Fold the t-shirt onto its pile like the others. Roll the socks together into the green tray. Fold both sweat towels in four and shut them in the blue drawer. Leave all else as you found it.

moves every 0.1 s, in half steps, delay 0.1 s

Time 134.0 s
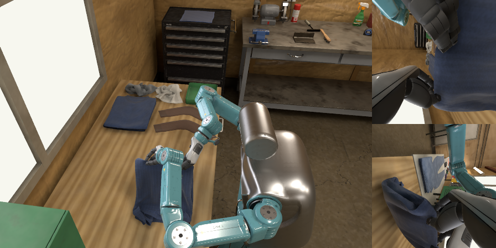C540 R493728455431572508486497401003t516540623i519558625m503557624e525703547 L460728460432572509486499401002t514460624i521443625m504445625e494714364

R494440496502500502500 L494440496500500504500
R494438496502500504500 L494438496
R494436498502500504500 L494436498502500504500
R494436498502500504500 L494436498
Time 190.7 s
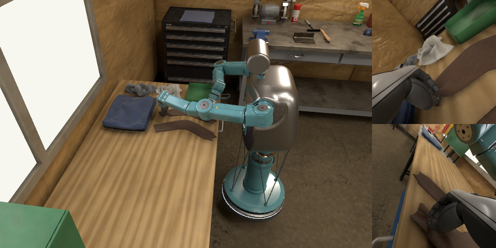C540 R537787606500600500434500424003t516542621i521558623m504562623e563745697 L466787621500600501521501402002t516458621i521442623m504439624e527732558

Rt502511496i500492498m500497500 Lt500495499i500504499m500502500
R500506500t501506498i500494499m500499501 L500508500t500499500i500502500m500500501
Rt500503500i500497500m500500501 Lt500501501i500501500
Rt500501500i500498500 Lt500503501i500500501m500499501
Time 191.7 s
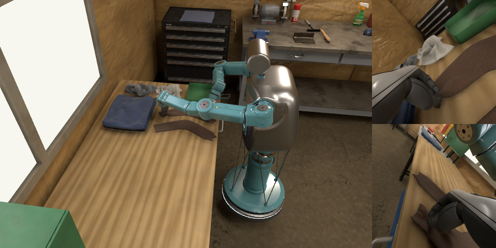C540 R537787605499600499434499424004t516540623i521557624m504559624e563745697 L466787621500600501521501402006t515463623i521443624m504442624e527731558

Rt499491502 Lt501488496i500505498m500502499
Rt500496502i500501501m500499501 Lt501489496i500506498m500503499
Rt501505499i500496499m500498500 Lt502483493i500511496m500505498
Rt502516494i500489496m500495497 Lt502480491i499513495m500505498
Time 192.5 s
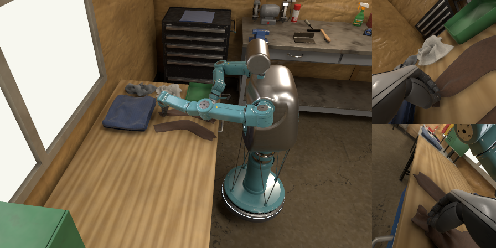C540 R537787605500600500435499424000t515541623i520555624m504555624e563745697 L466787621500600501521501402000t516458622i520443624m504445623e527732558

R498508500t505532482i499478489m501490495 Lt504469483i498521490m501508497
Li496520490
R500506500t505532482i497478489 Lt507470483i500522490m500509496
L500510498
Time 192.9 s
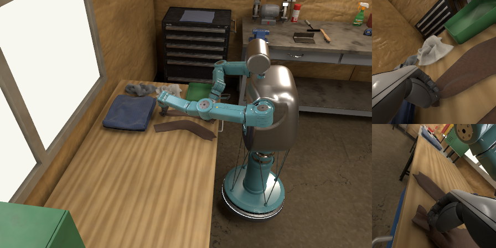C540 R537787606499600499435499424000t515542622i522555624m505554623e563745697 L466787621500600500521501402000t514456622i521445624m504445623e527732558

Ri498477489 Lt506469483
Rm500490496 L499510496i498521489m501510495
Rt505532482 Lt507469482
Ri499476488 Lt507469482i498522489
Rt506533482m501490495 Lm501511495
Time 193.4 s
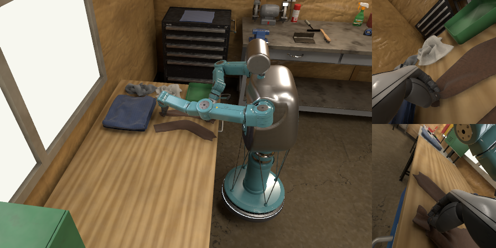C540 R537787605499600499435499424000t514542623i520555625m504553624e563745697 L466787621500600501521501402000t513456622i521446624m504445624e527732558

Ri499476488
Rt506534481
Lt507468482
R500506500 L500508498
R500502500 L499506496
R500498500i498475487 L499500496
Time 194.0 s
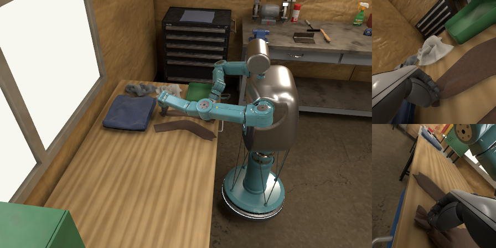C540 R537787605499600499434499424000t515543622i521555625m504553624e563745697 L466787621500600501521501402000t514456622i522446624m505445624e527732558

R498492500 L499494496
R498486498 L499486496
R499480496 L499480496e493486483
R499478496 L499480494e491484483
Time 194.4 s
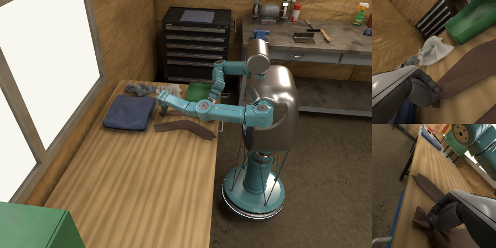C540 R537785605500600500434500424000t514544622i521555625m504553624e562744697 L466785620500600500521500402000t514456622i522446624m505445624e526732556

R499478494 L499478492e493486481
R498478490 L498478490
R498476486 L498476486
R497476480 L497476480
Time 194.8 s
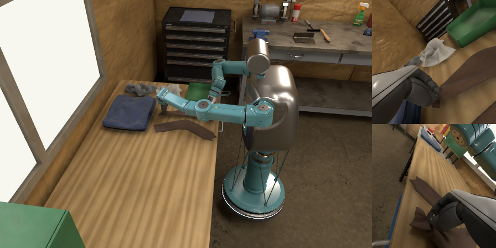C540 R537780604500600500434500424000t514544622i521555625m504553624e560741695 L466780618500600500521500402000t514456622i522446624m505445624e525729552

R498476476 L499474478
R498476476 L498476476
R499480478 L499480478
R498486484 L498486484
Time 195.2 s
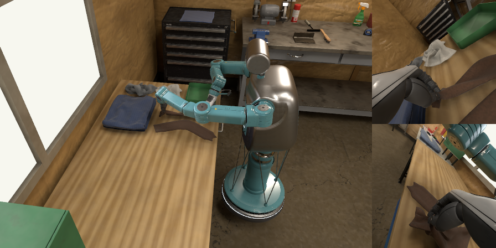C540 R536775599500600500435500424000t514544622i521555625m504553624e556739691 L465775614500600500521500402000t514456622i522446624m505445624e523727545

R498492490 L499492492
hold
hold
hold
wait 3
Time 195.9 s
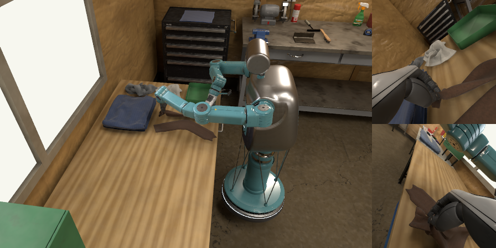C540 R536773597500600500435500424000t514544622i521555625m504553624e554738688 L465774612500600500521500402000t514456622i522446624m505445624e522726543

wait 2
R499500496 L499500496
R498500490 L498500490
R499500482 L497500480
R498500474 L496500472
R497502466 L493500467
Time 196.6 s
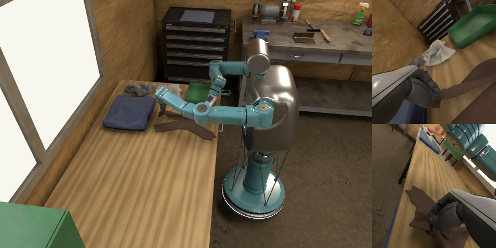C540 R536773595500600500434500424000t514544622i521555625m504553624e552739686 L465774610500600500521500402000t514456622i522446624m505445624e522727541

R496502462 L492500465
R498502464 L492500463
R499500466 L492500465
R499502466 L493502467
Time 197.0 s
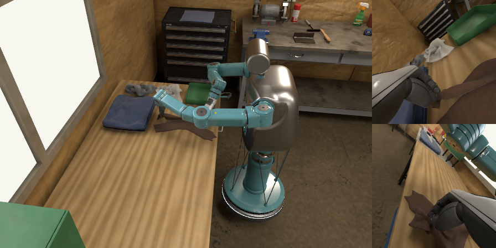C540 R535774588500600500434500424000t514544622i521555625m504553624e549739679 L463774603500600500521500402000t514456622i522446624m505445624e521727534

R497504468 L493504469
R499510470e489500471 L493510471e499500478
R499516470 L493516471
R501520469 L494520473
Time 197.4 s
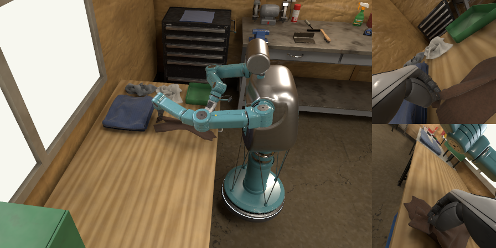C540 R535775581500600500434500425000t514544622i521555625m504553624e546740672 L462775596500600500521500402000t514456622i522446624m505445624e521728529

R502522471 L494522475
R500522476 L494522477
R501520478 L494520477
R499518480 L495518481
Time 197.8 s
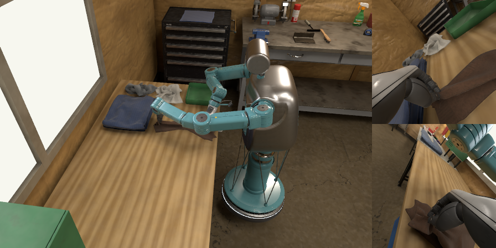C540 R535779575500600500434500424000t514544622i521555625m504553624e545742667 L461779591500600500521500402000t514456622i522446624m505445624e521730526

R499516482 L497516482
R500514486 L498514486
R500510490 L498510488
R499506494 L499506492
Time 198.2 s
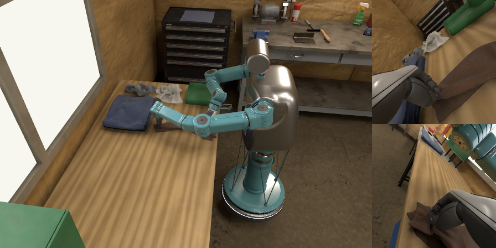C540 R535783572500600500434500424000t514544622i521555625m504553624e545745663 L460783587500600500521500402000t514456622i522446624m505445624e521732524

R499504496 L499504496
hold
hold
hold
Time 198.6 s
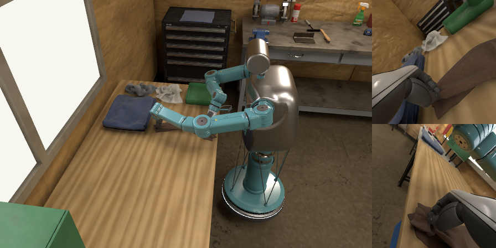C540 R535784571500600500435500424000t514544622i521555625m504553624e545745662 L460784586500600500521500402000t514456622i522446624m505445624e522733523

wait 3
Rt505529484i498478489m501490495 Lt506471484i498520490m500510495
R500500498t503516493i499487494m501496498 L500500498t504484493i499512495m500505498
Rt501499500i499498499m500502500 Lt502501500i499501500m499500501
Rt501493502i499502500m500504501 Lt502507502i499497501m499498501
Rt501492502i499502500 Lt502508502
Rt501493502m500502501 Lm500498501
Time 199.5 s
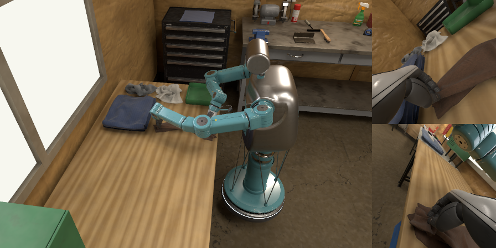C540 R535784570500600500435500424000t514541623i521555625m504556625e545745662 L460784585500600500521500402000t514459623i521445625m504444625e522733523

Rt500494501i500504501m500503501 Lt500505500i500496500m500497500
R498500500t500497500m500503500 Li500497500
Rm500502500 L502500500t500501500m500498500
hold
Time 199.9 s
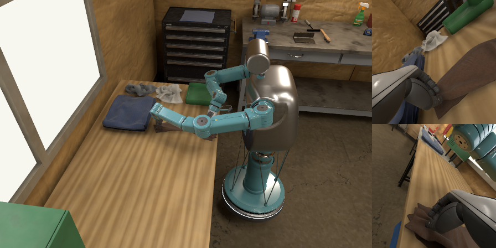C540 R535784570500600500435500424010t515534625i521559626m504559626e545745662 L460784585500600500521500402010t515466624i521441625m504441625e522733523

Rt500498500i500503500m500503500 Lt500502500i500497500m500497500
R500500498 L500500498
Rt500498500
hold
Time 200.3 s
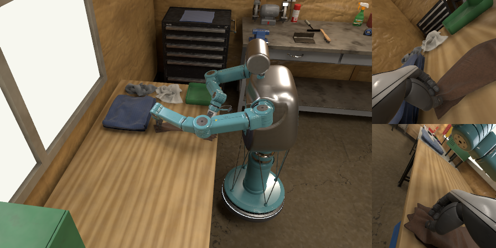C540 R534784570500600500434500424014t515532624i521562626m504562625e545745662 L460784585500600500521500402014t515467624i521438625m504439625e522733523

Rt500497500i500503500m500503500 Lt500503500i500497500m500497500
R498500500 Lt500503500
hold
hold
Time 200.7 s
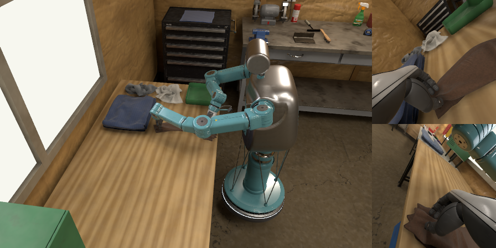C540 R534784570500600500434500424021t515529624i521565626m504565625e545745662 L460784585500600500521500402020t515470624i521435625m504436625e522733523

Rt500497500i500503500m500503500 Lt500503500i500498500m500497500
R500500498 L502500498
Rm500502500
hold
Rt500497500i500502500m500502500 Lt500503500i500497500m500498500
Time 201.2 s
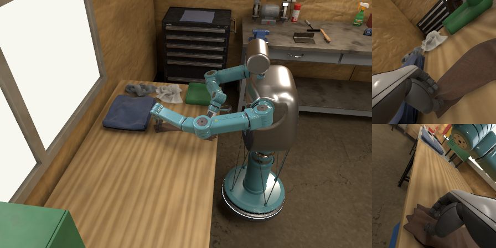C540 R534784570500600500434500424026t515527624i521568626m504568625e545745661 L460784585500600500521500402026t515473624i521433625m504432625e522733522

hold
hold
hold
Rm500501500 Lm500499500
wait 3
R498500498 L501500496
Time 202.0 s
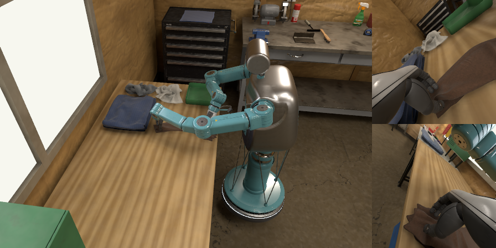C540 R534784570500600500434500424031t515524624i521570626m504570625e545745661 L460784585500600500521500402031t515476624i521430625m504430625e522733522

R495500495 L501502492
R493502491 L502504486
R490502487 L505504481
R487504484 L506504473
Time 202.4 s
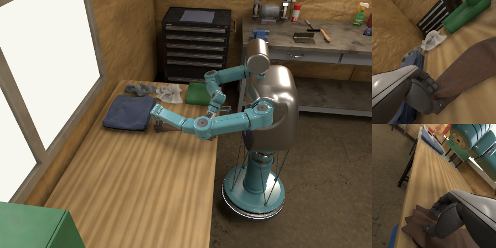C540 R533784569500600500435500424031t515524624i521570626m504570625e544745661 L460784583500600500521500402031t515476624i521430625m504430625e522733521

R485502480 L507502469
R482502478 L507502467
R480500477 L507500467
R480500475 L507500465e507496467
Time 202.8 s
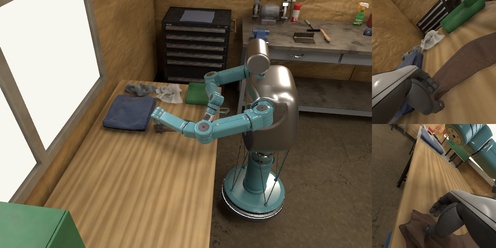C540 R530784564500600500435500424031t515524624i521570626m504570625e544745657 L462785576500600500521500402031t515476624i521430625m504430625e523734514

R480500473 L507500465
R475496471e493486471 L506498463
R473494468e489472469 L508494462
R477490471500500500500e490468473 L508490460
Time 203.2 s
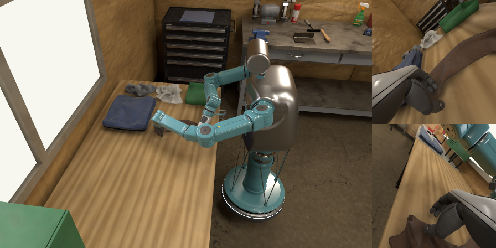C540 R525784559500600500435500424031t515524624i521570626m504570625e543744651 L463784569500600500521500402031t515476624i521430625m504430625e525734507

R484488478e493472479 L506488461
R492484487e494480489 L508482460500496500500
R497480494 L508476458500490500500
R501474496 L507468456500484500500
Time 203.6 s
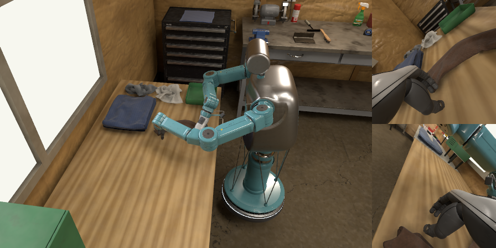C540 R522781555500600500435500424031t515524624i521570626m504570625e541738646 L465781560500600500523500403031t515476624i521430625m504430625e527733500

R504470497e494470499 L507462456500478500500
R506470497e492456499 L508460460500476500500
R508472499e494462499 L507464467500478500500
R508478499 L506474477500484498500
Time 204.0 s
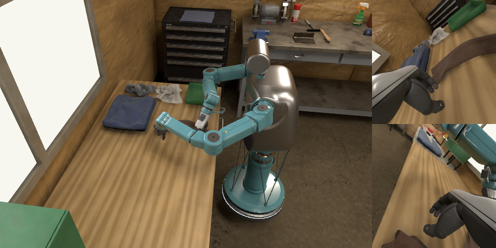C540 R523775554500600500435500424031t515524624i521570626m504570625e540732646 L467773551499600500538500407031t515476624i521430625m504430625e532729490

R504484499 L503482483500488498500
hold
hold
hold
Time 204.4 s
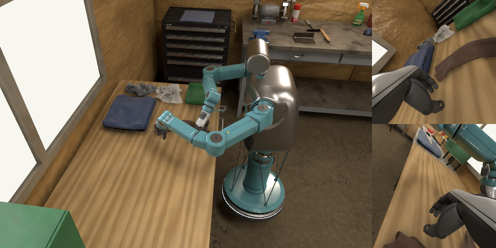C540 R523772554500600500435500424031t515524624i521570626m504570625e539729646 L467770549500600500544500410031t515476624i521430625m504430625e534727486

hold
L500500500
B499503500
B495512500
B488525500
B482537500
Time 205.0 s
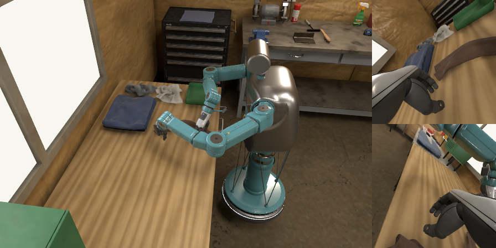C540 R524773551500600500434500424031t515524624i521570626m504570625e540729644 L468770546500600500544500410031t515476624i521430625m504430625e534727484

B478546500
B475552500
B474554500
B474554500
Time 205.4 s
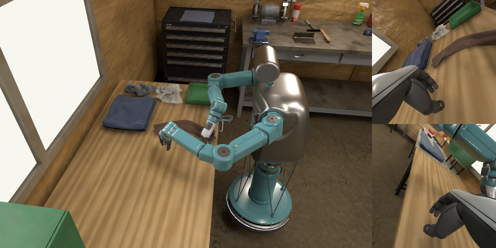C540 R531773529500600500435500424031t515524624i521570626m504570625e546729624 L475770524500600500544500410031t515476624i521430625m504430625e540727464

B476550500
B479542500
B484532500
B490521500
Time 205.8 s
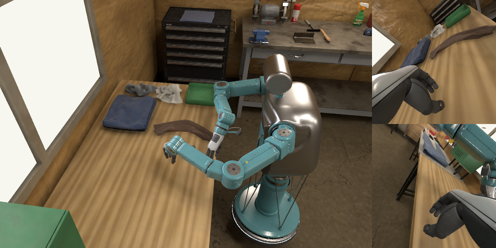C540 R538773506500600500435500424031t515524624i521570626m504570625e553729601 L482770501500600500544500410031t515476624i521430625m504430625e548727441

hold
hold
hold
hold
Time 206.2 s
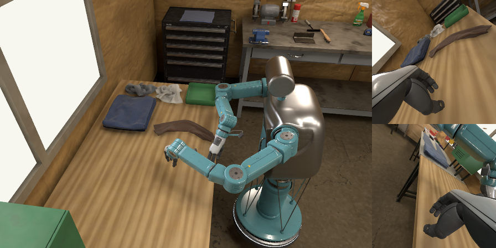C540 R539773503500600500434500424031t515524624i521570626m504570625e555729595 L482770498500600500544500410031t515476624i521430625m504430625e549727435

hold
hold
hold
E499500
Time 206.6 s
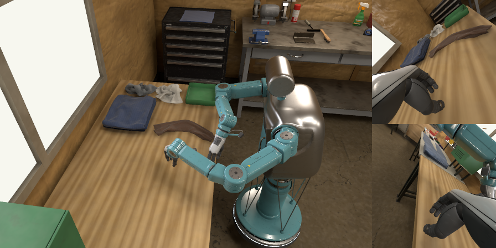C540 R539773503500600500435500424031t515524624i521570626m504570625e555729595 L482770498500600500544500410031t515476624i521430625m504430625e549727435

E486500
E468500
E457500
E465500
hold
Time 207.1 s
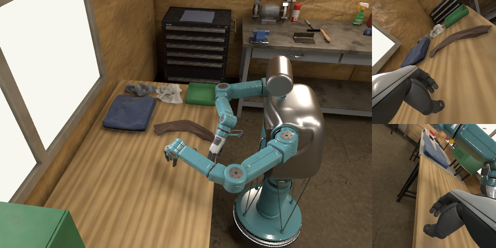C540 R539773503500600500435500424031t515524624i521570626m504570625e555729595 L483770498500600500544500410031t515476624i521430625m504430625e549727435

hold
hold
hold
hold
hold
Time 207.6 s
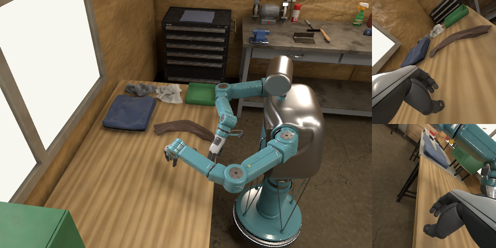C540 R539773503500600500435500424031t515524624i521570626m504570625e555729595 L483770498500600500544500410031t515476624i521430625m504430625e549727435

R499500504500504500500
R499498509500508500500t501499500i500501500
R499498517500512500500
R498496526500518500500m500501500
R499498534500524500500
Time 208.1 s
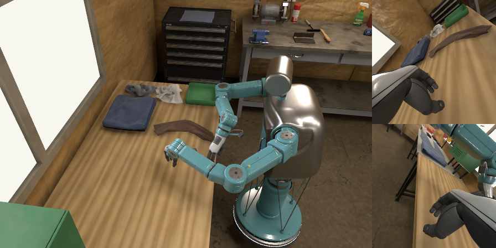C540 R539772505500600500431500428032t515523624i521570626m504570625e555729596 L483770498500600500544500410031t515476624i521430625m504430625e549727435

R498498539500528500500t500499500
R499498540500530500500
R498496539500530500500i500501500
R500498538502530499500
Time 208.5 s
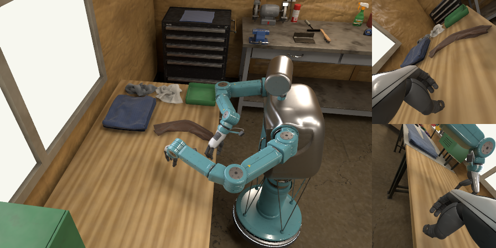C540 R538772513500600500418499443034t515523624i521571626m504571625e555729601 L483770498500600500544500410031t515476624i521430625m504430625e549727435

R499500540502530499500m500501500
R499500540500530500500
R499500540500530500500e501496516
R499500540500528500500
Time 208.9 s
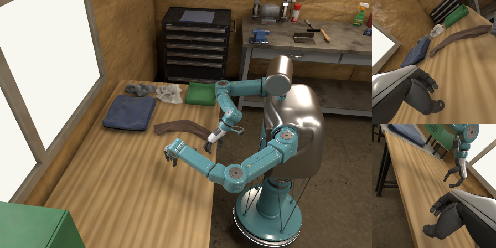C540 R538771521500600500408500462035t515522624i521571626m504572626e555730604 L483770498500600500544500410031t515476624i521430625m504430625e549727435

R499500540502528499500t500499500i500501500
R499500540502530499500
R499500540502530499500
R500500542500530500500
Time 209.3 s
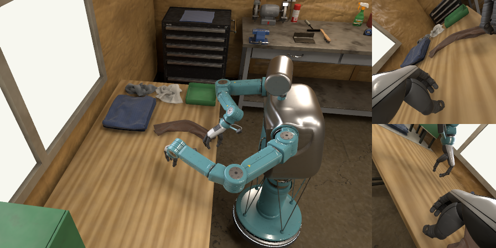C540 R538771530500600500402500482035t515522624i521572626m504572626e556730607 L483770498500600500544500410031t515476624i521430625m504430625e549727435

R500500544500532500500t500499500e501486516
R500502549500536500500e499472517
R498502551502538499500e499466517
R499504553502538499500e499462517
